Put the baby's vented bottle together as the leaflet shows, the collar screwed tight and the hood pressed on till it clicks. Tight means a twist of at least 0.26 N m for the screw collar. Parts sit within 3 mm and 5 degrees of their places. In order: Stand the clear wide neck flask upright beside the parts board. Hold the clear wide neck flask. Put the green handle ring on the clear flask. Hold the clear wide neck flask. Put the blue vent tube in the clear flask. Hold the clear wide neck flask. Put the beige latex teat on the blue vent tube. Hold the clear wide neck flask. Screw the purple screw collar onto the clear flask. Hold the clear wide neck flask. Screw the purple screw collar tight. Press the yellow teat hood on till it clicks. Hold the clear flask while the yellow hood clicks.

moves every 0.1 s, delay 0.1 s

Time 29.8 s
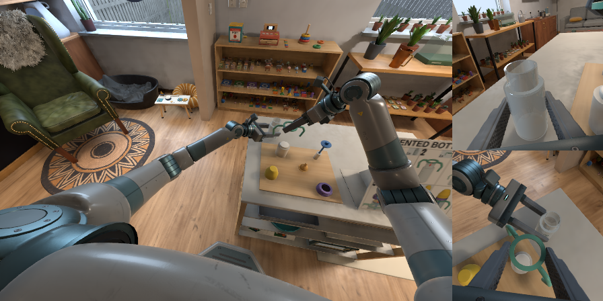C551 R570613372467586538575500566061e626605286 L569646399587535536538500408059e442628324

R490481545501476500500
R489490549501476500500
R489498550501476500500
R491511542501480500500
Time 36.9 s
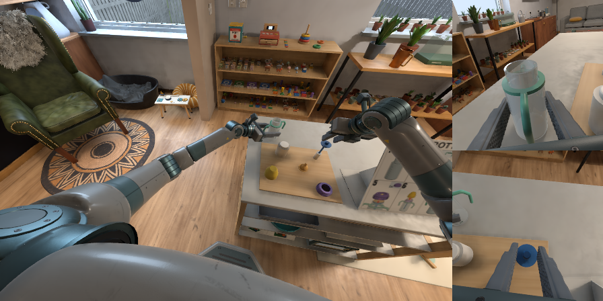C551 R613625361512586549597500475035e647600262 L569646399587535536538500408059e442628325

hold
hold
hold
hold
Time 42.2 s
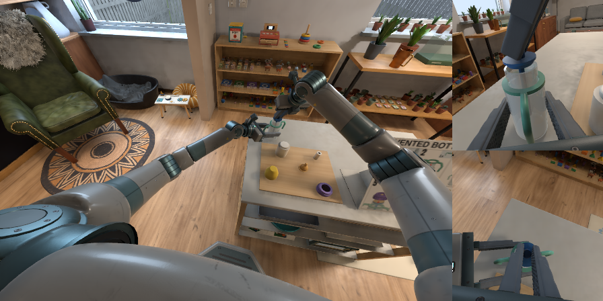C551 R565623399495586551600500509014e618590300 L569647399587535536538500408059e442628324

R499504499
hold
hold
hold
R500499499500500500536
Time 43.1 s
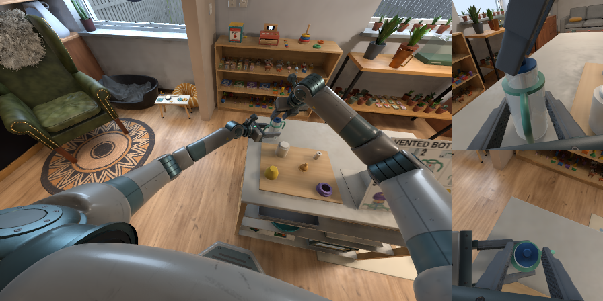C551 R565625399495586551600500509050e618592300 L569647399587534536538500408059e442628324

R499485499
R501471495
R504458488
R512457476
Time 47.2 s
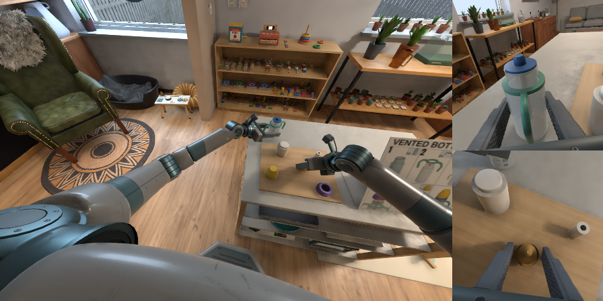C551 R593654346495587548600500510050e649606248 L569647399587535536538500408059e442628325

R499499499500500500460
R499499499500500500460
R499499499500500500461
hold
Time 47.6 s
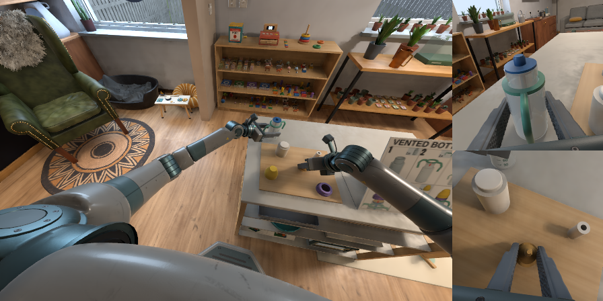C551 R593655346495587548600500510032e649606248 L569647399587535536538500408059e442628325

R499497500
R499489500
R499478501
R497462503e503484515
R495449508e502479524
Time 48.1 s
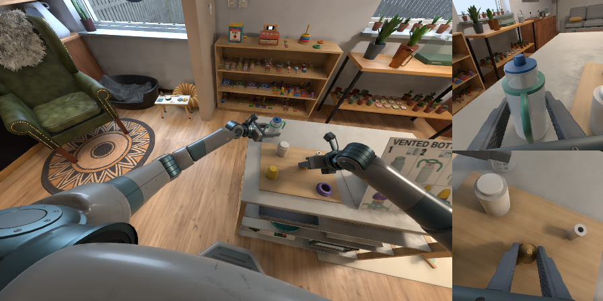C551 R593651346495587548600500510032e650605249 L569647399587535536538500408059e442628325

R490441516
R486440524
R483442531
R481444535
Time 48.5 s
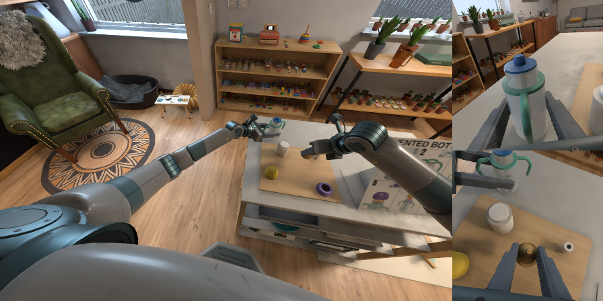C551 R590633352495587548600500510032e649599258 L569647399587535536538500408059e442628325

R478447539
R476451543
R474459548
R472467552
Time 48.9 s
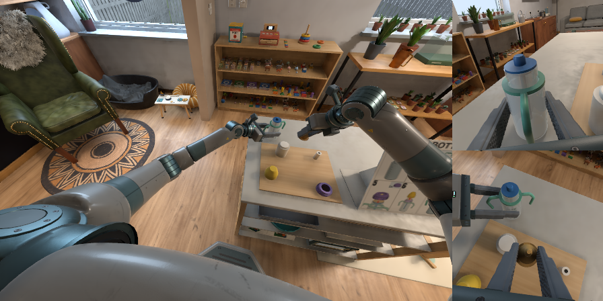C551 R583617365495588548599501510032e643592275 L569647399587535536538500408059e442628325

R470477555
R468486557501501499500
R468493559
R469498558
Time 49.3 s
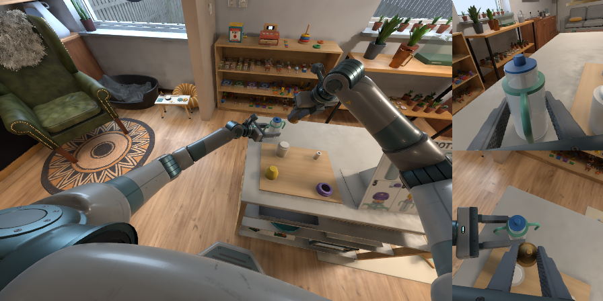C551 R574610383495588547600500510032e631587292 L569647399587535536538500408059e442628324

R474510548
R480521536502500500500
R489528520
R495528509
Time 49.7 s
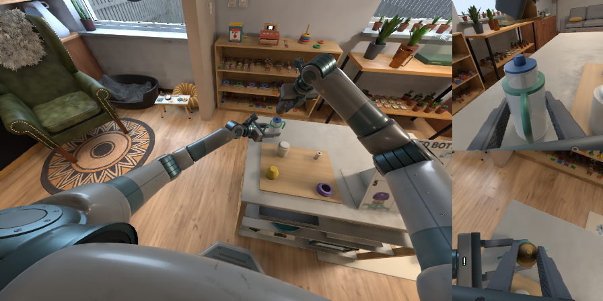C551 R566613398496588548600500509032e618585302 L569647399587534536538500408059e442628324

R498520503
hold
hold
R500501499
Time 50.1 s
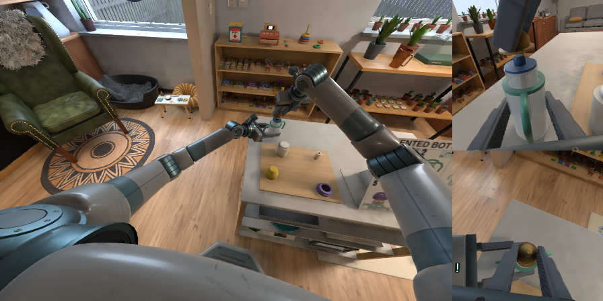C551 R565620399495587549600500509032e616588302 L569647399587534536538500408059e442628324

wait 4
R500499498
hold
hold
R500499499
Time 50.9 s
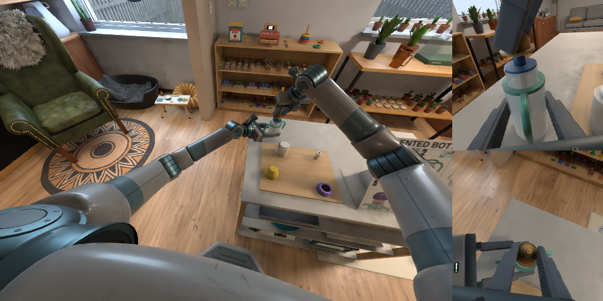C551 R565620399495587549600500509032e617589302 L569647399587535536538500408059e442628324

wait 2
R500503499500500499500
R500507499
R499511499
R499512499500500499500
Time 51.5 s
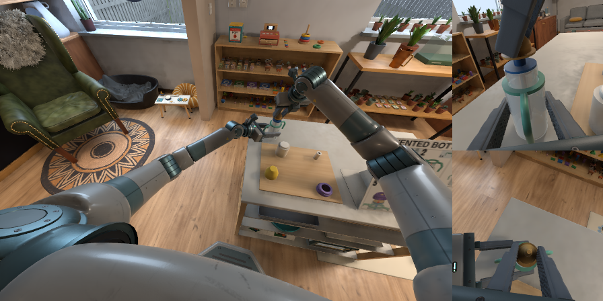C551 R565622399496587549600499509032e617589302 L569647399587535536538500408059e442628324

R499509499
hold
hold
hold
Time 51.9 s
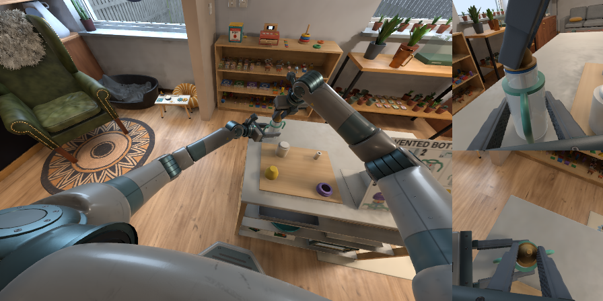C551 R565625399497587549600499509032e616591301 L569647399587535536538500408059e442628324

hold
R500499499500500500540
R500499499500500500540
R500499499500500500525
hold
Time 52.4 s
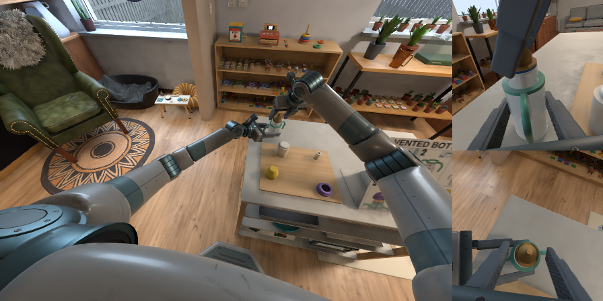C551 R565625399497587548600499509073e616591301 L569647399587535536538500408059e442628324

R499497499
R499489499
R499477499
R500460498500499500500
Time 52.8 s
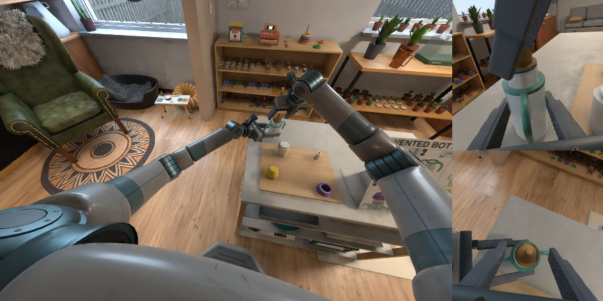C551 R565624399497587548600499509075e616590301 L569647399587535536538500408059e442628324

R502447495499498500500
R507446484498492499500
R512455472496486498500
R516471461495481497500
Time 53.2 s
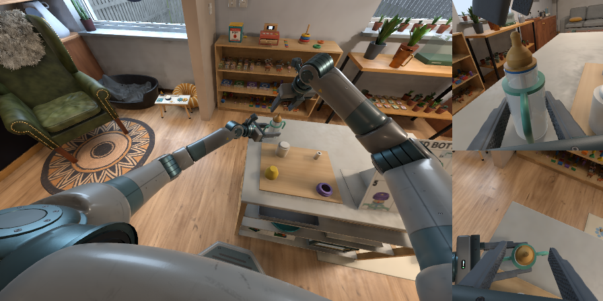C551 R566610398495588548599499512075e618583303 L569647399587534536538500408059e442628324

R519484456494478497500
R519494453493477497500
R520498453493476497500
R520500452493476497500
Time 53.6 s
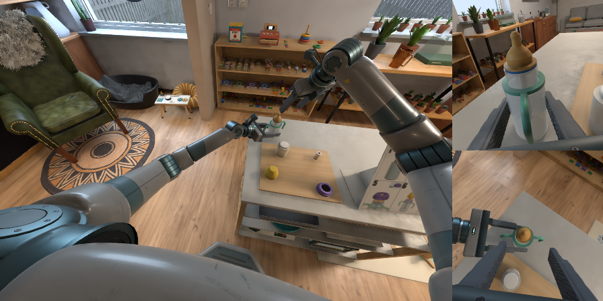C551 R572603385489590541594496534075e627578298 L569647399587535536538500408059e442628324

R520500452493476496500
R520501452493476496500
R520502452493476496500
R521504453493476497500
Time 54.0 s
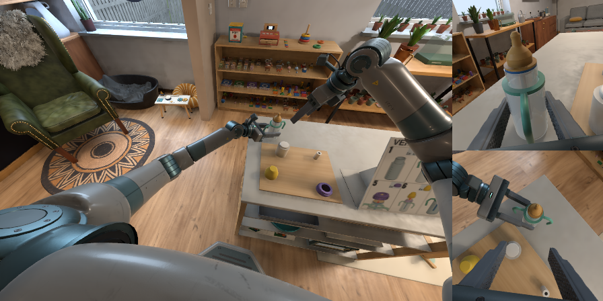C551 R578603370483594531582496557075e636577289 L569647399587535536538500408059e442628324

R520506453493476496500e524490474
R520510455494476496500e523490474
R519512457495476495500
R519517458495476495500
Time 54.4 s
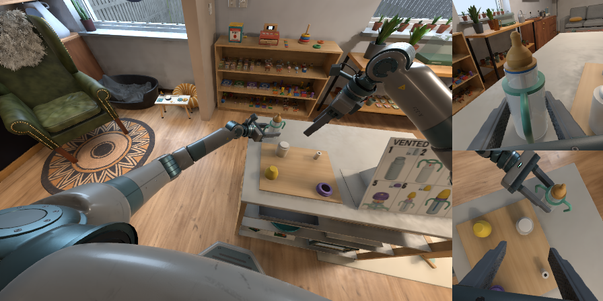C551 R586606354481596519561497579075e646574278 L569647399587535536538500408059e442628324

R519520460496476494500
R518524462496476494500
R517527463497476493500
R517530465497477493500
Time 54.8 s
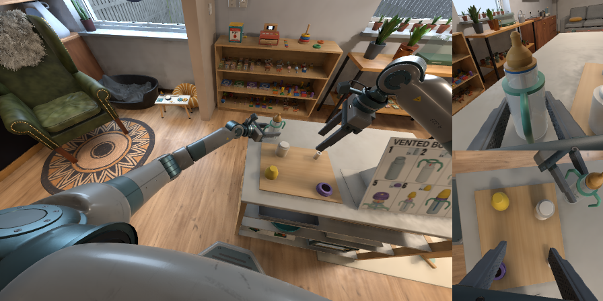C551 R591611343483598511541497591075e650575272 L569646399587535536538500408059e442628325

R517532465498477493500
R517533466498477493500
R517533466499476493500
R516533467499476493500
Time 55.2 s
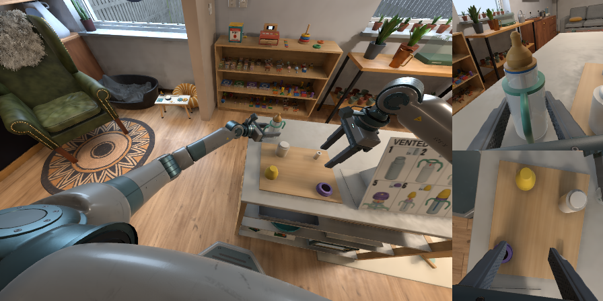C551 R597621332488599505515497599075e654578264 L569646399587535536538500408059e442628325

R516533467498476493500
R517535468498477493500
R515536470498478493500
R512535477499484495500
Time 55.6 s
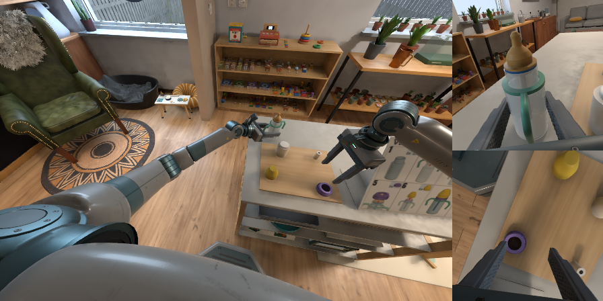C551 R603633322495600501488498599075e657580255 L569646399587535536538500408059e442628325

R507530484500490497500
R503520492500495498500
R500510496
hold
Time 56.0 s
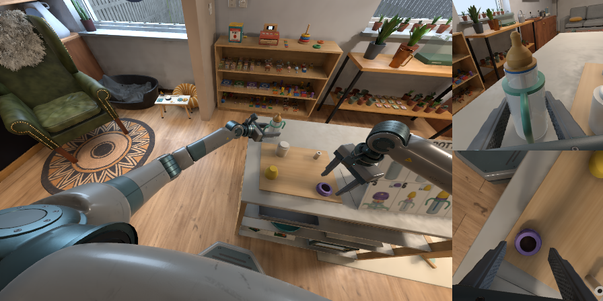C551 R606643316499600500474500597075e659583250 L569646399587535536538500408059e442628325

hold
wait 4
R498499500
hold
hold
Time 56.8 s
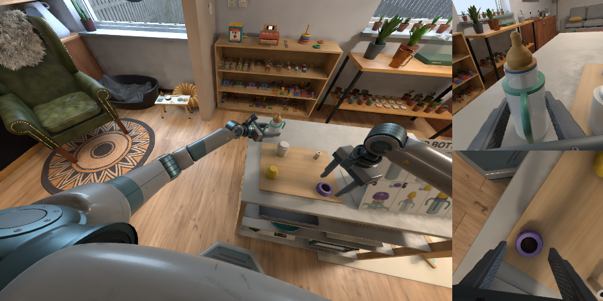C551 R606644316500600500473500596075e659584250 L569646399587535536538500408059e442628325

hold
R499506500
R499514501
R499524501
R499528501
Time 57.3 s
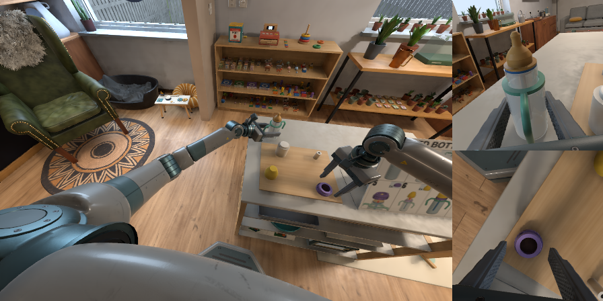C551 R606646316500600500473500596075e658584250 L569646399587535536538500408059e442628325

R499526500
R499520500
hold
R499505499
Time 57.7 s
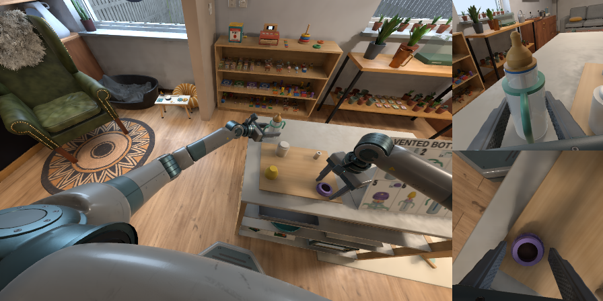C551 R606654317500600500473500596075e657588249 L569646399587535536538500408059e442628325

hold
hold
hold
R499499500500500500460
R499499500500500500460
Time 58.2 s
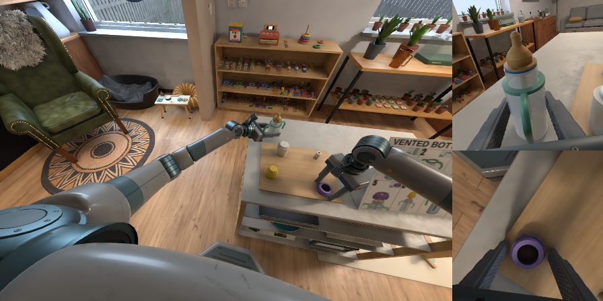C551 R606656317500600500473500596075e657589249 L569646399587535536538500408059e442628325

R499499500500500500460
R499499499500500500490
R499497499500500500490
R499488499500500500490
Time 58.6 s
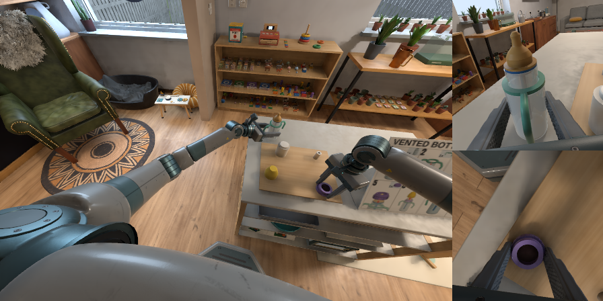C551 R606656317500600500473500596057e657589249 L569646399587535536538500408059e442628325

R498475501500499500500
R496458505500497500500
R493444511500493500500
R489437521500487500500
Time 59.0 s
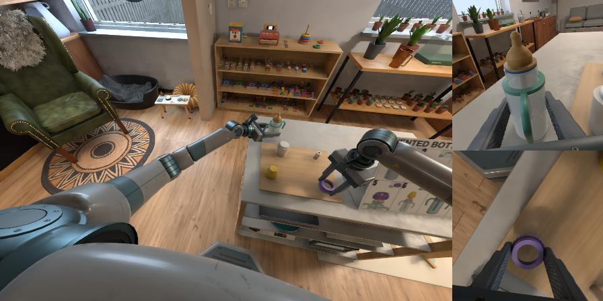C551 R605645318500600500471500596057e658585252 L569646399587535536538500408059e442628325

R484436529500482500500e490474542
R481438535500479500500e487466548
R479440539500477499500e485454551
R478443541500475499500e483451549
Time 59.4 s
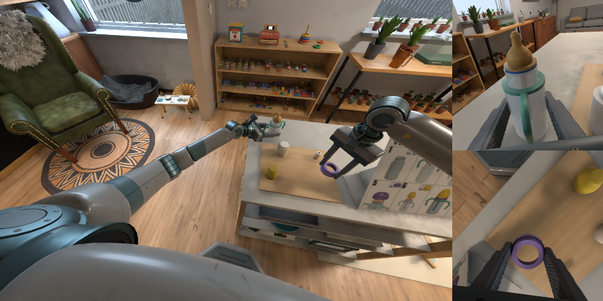C551 R600626329499600500451500587057e654575265 L569647399587535536538500408059e442628325

R477446544500475500500e478448550
R475453548500474500500e474455548
R472461552501474500500e469456549 Le502502499
R470472557501474500500e463467551
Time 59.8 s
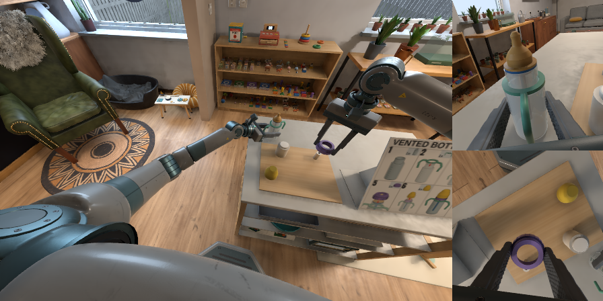C551 R593611344499600499428500569057e647560281 L569647399587535536538500408059e442628324

R469482561501475500500e457478551
R467489563501475500500e452487550
R467495565502475500500
R466497565502475499500
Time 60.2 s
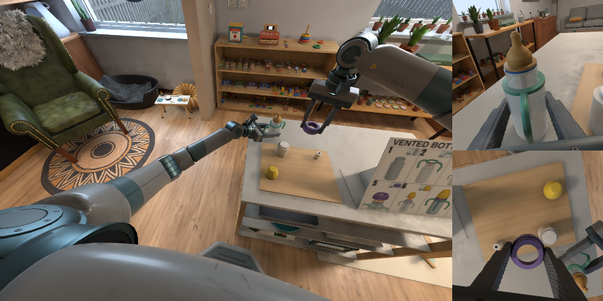C551 R583606364499600499411500546057e633553297 L569646399587535536538500408059e442628324

R466499566502475499500
R466500566502475499500
R467501565502476500500
R470508558502478500500
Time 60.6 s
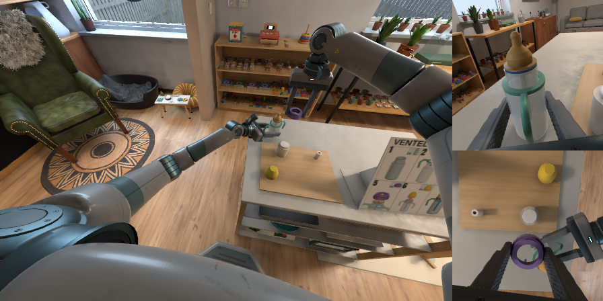C551 R572605385499600499402499520057e612550311 L569646399587534536538500408059e442628324

R475518547502482499500
R484532530502488499500
R492541516
R498543505
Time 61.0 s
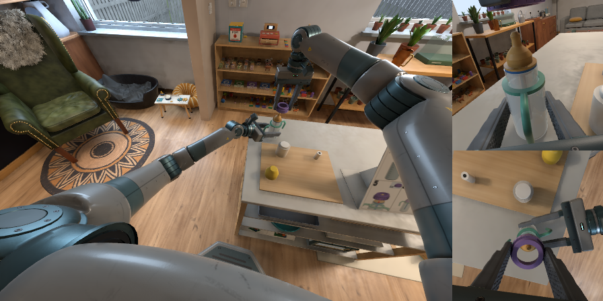C551 R566612397500600499400500505057e598551317 L569646399587534536538500408059e443628324

R500538501
R500525499500500500500
hold
hold
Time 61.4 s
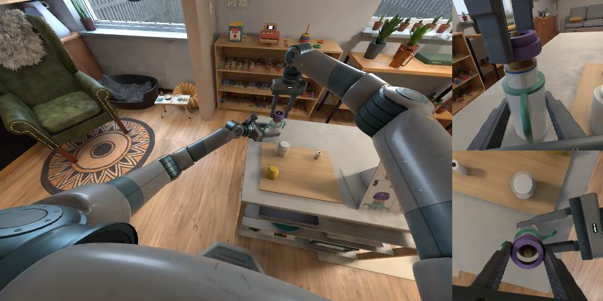C551 R565623398500600500400500504057e596558318 L569646399587535536538500408059e442628324

hold
R500500498
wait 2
R500502498
R500506498
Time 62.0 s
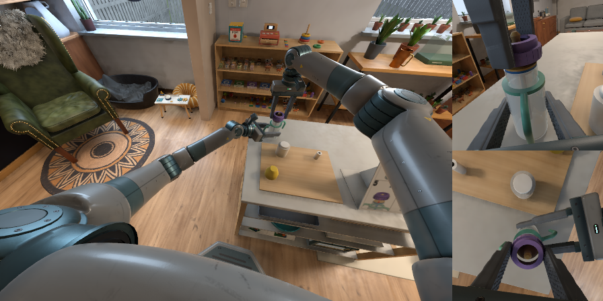C551 R565624398500600500400500504057e596558318 L569646399587535536538500408059e442628324

R500509498
R500511499
R500511499
R499511498500503500500
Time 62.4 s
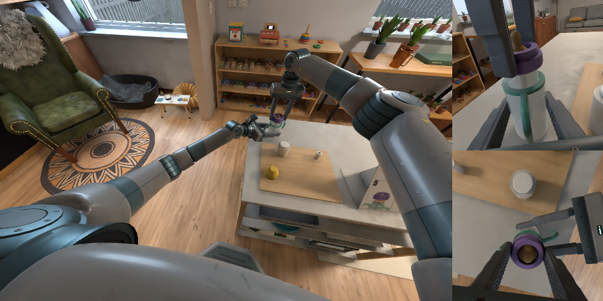C551 R565627398500600500400500504057e596560318 L569646399587535536538500408059e442628324

R500508498500521500500
R500504498500542500500
R500501499500559500500
R500501499500567500500
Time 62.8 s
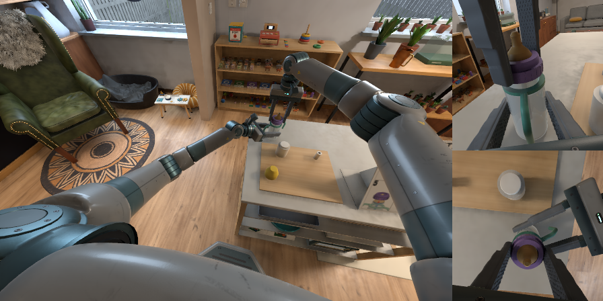C551 R565629398500600500405500530057e596561318 L569646399587534536538500408059e442628324

R500501499500569500500
R500501499500570500500
R500501499500571500500
R500501499501571500500
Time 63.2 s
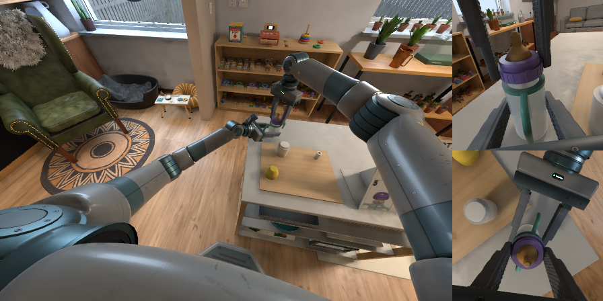C551 R565629398500600500451500587057e596562318 L569646399587535536538500408059e442628324

R500501499501571500500
R500501499501571500500
R500501499501571500500
R500501499501571500500
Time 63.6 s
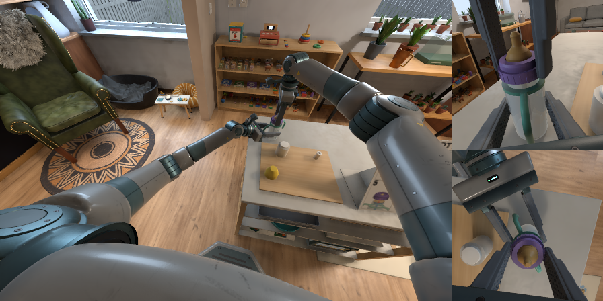C551 R565629398500600500536500593057e596563318 L569646399587535536538500408059e442628324

R500501499501571500500
R500501499500571500500
R500501499500571500500e494507501
R500501499500571500500
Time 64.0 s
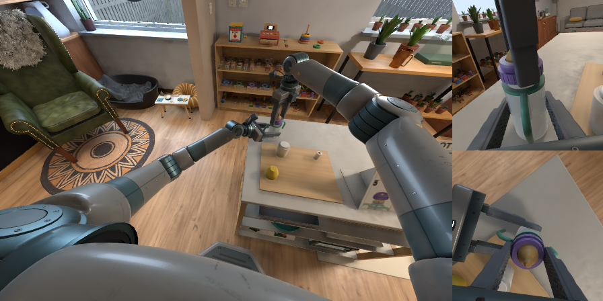C551 R565629398500600500587500550057e596563318 L569646399587535536538500408059e443628324

R500501499501570500500
R500501499501570500500
R500501499500571500500
R500501499500571500500
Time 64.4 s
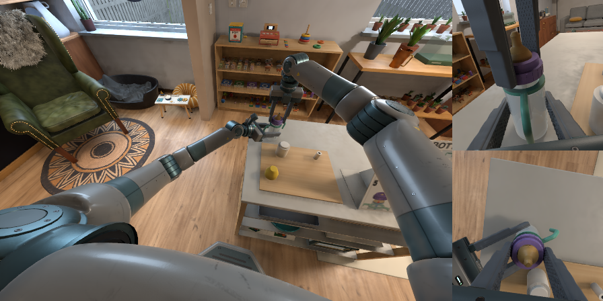C551 R565630398500600500594500465057e596565318 L569646399587535536538500408059e443628324

R500501499500571500500
R500501499500571499500
R501501499500571500500
R501501499500571500500
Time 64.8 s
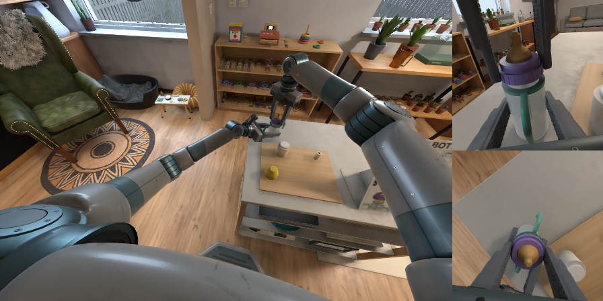C551 R565630398500600500542500409057e595566318 L569646399587535536538500408059e443628324

R501501499500571500500
R501501499500571500500e493509501
R501501499500571500500
R501501499500567500500
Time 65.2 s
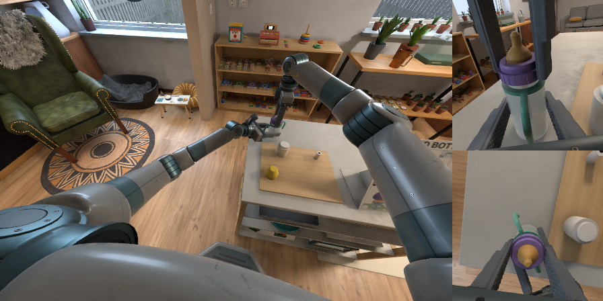C551 R565630398500600500476500403057e595568318 L569646399587535536538500408059e443628324

R501501499500549500500
R501501499500529500500
hold
hold
